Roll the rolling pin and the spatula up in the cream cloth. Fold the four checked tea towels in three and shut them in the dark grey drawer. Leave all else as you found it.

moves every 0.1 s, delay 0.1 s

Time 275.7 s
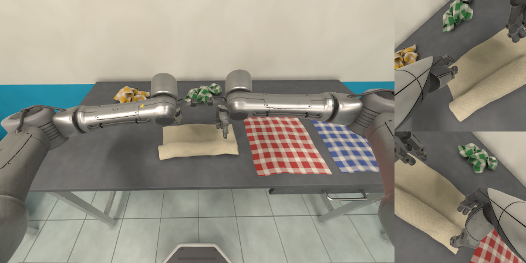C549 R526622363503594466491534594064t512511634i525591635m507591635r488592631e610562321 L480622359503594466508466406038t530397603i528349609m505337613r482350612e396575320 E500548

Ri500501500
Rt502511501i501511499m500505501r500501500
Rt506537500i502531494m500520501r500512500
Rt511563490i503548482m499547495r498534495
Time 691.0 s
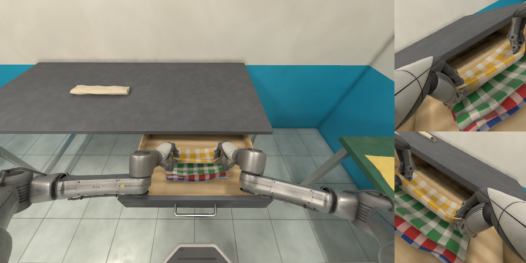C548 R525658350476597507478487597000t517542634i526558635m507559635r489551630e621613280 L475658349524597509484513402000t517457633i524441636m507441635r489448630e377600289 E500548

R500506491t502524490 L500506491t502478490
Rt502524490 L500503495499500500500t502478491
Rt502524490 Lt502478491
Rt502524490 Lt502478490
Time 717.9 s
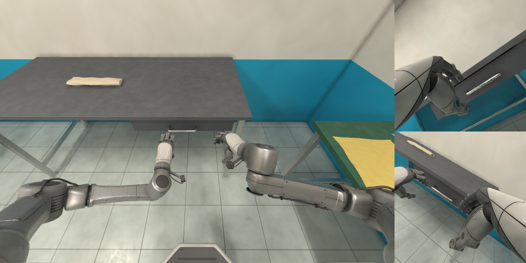C548 R525638348475595519478476594074t511506634i525596635m507596635r489597632e625608281 L468655369500565576500576435058t513486634i525412635m506412635r488412632e391615288 E500548

L489484479493503500500t499504500i500496500m500496500r500496500e477484494
L489483479493503500500t500501500i500499500m500499500r500499500
L488482480493503501500t499504500i500496500m500496500r500496500
L489482480493503501500t500502500i500499500m500499500r500498500
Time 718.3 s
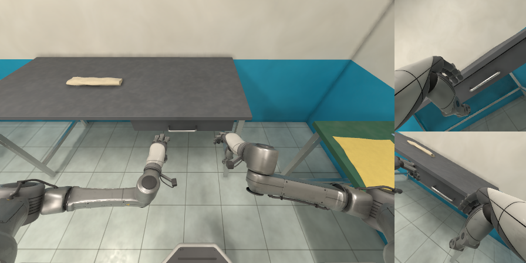C548 R525638348475595519478476594074t511506634i525596635m507596635r489597632e625608281 L463648360503573568497568427064t512489634i525409635m506409635r488409632e380608285 E500548

L490482480493503500500t499503500i500497500m500497500r500497500
L490483482492503500500e481479496
L491485484492503501500t500503500i500497500m500497500r500498500e483478498
L493486486493503501500r500498500e485480498
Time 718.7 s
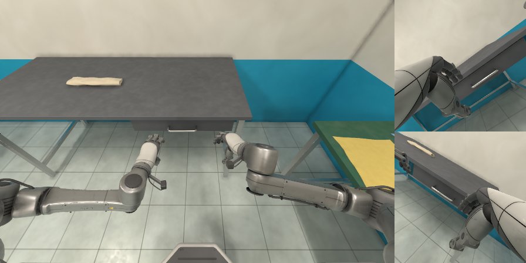C548 R525638348475595519478476594074t511506634i525596635m507596635r489597632e625608281 L459642351505580559493559420070t512492634i525406635m506406635r488406632e371600282 E500548

L494488489493503501500i500498500r500498500e487481499
L495491491493503501500m500499500
L497495495495502500500
hold
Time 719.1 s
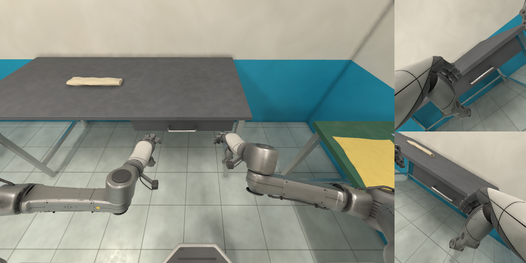C548 R525638348475595519478476594074t511506634i525596635m507596635r489597632e625608281 L456638347507586550488551415074t511494634i525404635m506404635r488404632e366592281 E500548

L500499499
hold
hold
hold
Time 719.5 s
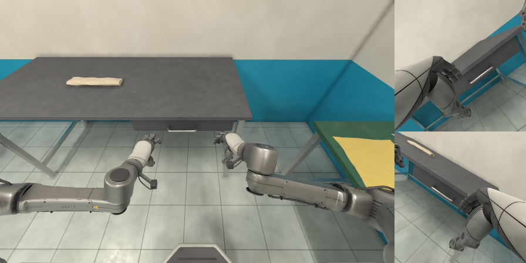C548 R525638348475595519478476594074t511506634i525596635m507596635r489597632e625608281 L456638346507587549488550414074t511494634i525404635m506404635r488404632e365591280 E500548

hold
hold
hold
hold
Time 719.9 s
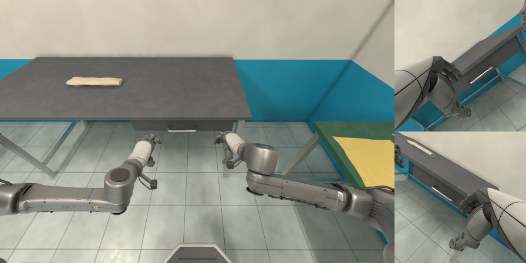C548 R525638348475595519478476594074t511506634i525596635m507596635r489597632e625608281 L456638346507587549488550414074t511494634i525404635m506404635r488404632e365591280 E500548

done
